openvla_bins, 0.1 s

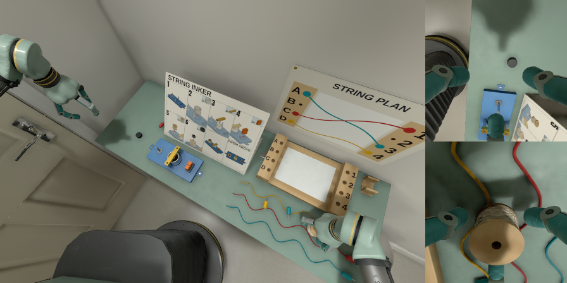R 368 311 668, 8 41 91, -85 50 -15, 62, tips 0 -39 146, 34 20 147, -34 20 147. L -455 -115 682, 8 41 91, -14 -90 42, 60, tips 0 38 146, 33 -19 146, -33 -19 147. Base. Camera 793, -8 -41 -91

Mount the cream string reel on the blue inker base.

128 128 128 128 128 128 82 128 134 128 123 125 128 133 125 128 128 128 128 128 128 128 107 128 128 128 128 128 128 128 128 128 128 128 128
